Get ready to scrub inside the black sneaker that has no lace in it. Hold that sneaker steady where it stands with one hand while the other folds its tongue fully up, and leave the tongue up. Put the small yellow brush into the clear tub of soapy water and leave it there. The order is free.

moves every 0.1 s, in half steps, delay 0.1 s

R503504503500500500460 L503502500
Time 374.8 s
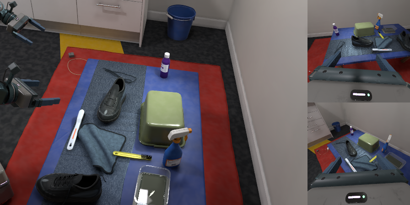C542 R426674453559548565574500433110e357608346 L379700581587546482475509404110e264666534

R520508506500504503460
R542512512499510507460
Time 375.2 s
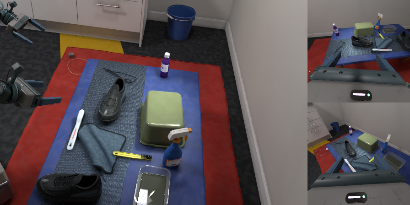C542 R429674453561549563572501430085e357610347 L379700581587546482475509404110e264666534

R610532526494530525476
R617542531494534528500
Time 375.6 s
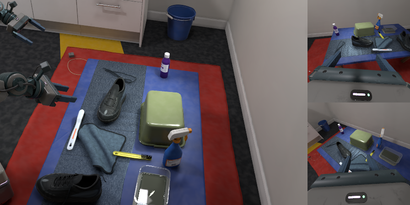C542 R446679457563558551558507419050e357627358 L379700581587546482475509404110e264666533

R621560529493536530500
R620564528493536530500
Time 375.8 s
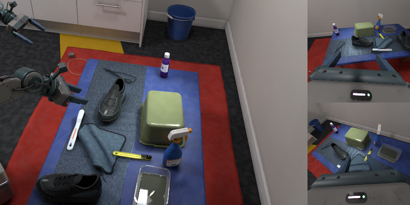C542 R456683460563565543549510414050e360637369 L379700581587546482475509404110e264666533

R616570526493536530500
R614574525493538530500
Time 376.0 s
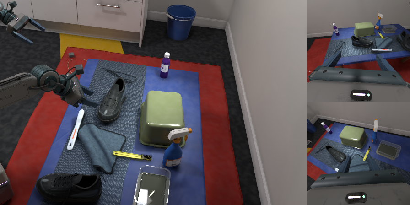C542 R465688462561570536540512409050e363644381 L379700581587546482475509404110e264666533

R613578524493538530500
R610582524493538530500
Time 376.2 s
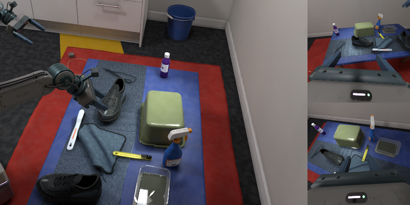C542 R474694464558576529529514405050e369649394 L379700581587546482475509404110e264666533

R606584522491538528500
R602586521491538528500
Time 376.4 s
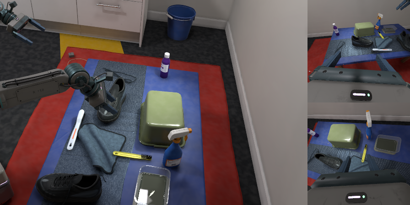C542 R483700467554581522519514403050e375650407 L379700581587546482475509404110e264666533

R590580518491534525500
R575570513493528521500
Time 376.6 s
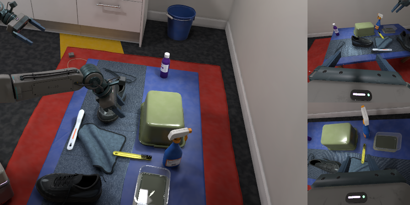C542 R491706469549586515508513401050e382648420 L379700581587546482475509404110e264666533

R554552509493520515500
hold
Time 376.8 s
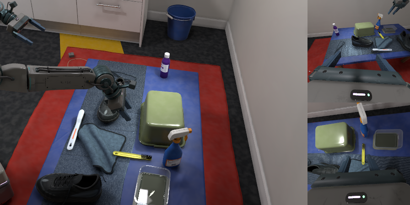C542 R497712470545589510500512401050e390642432 L379700581587546482475509404110e264666533

R516516499497508503500
hold
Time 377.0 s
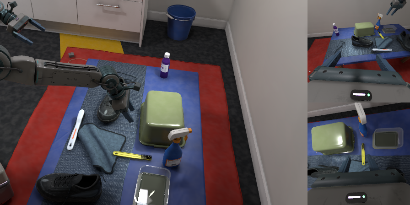C542 R499714471543590508496510401050e395637439 L379700581587546482475509404110e264666533

R506506497500502500500
R506506497
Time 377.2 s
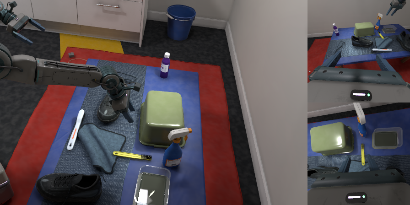C542 R499714470543590507495510401050e396637439 L379700581587546482475509404110e264666533

hold
hold
hold
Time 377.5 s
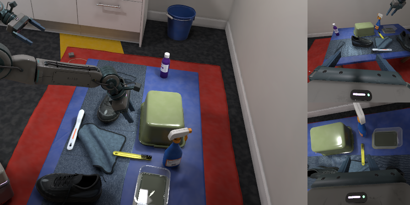C542 R499714470543590507495510401050e396637439 L379700581587546482475509404110e264666533

hold
Re489522489 Le493510501
hold
Re486536483 Le492522500
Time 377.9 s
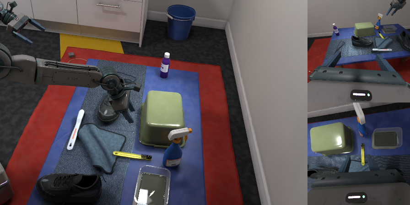C542 R499714470543590507495510401050e396637439 L379700581587546482475509404110e264666533

Re486538480 L503500500e492524500
R504504501e486544480 Le492530500
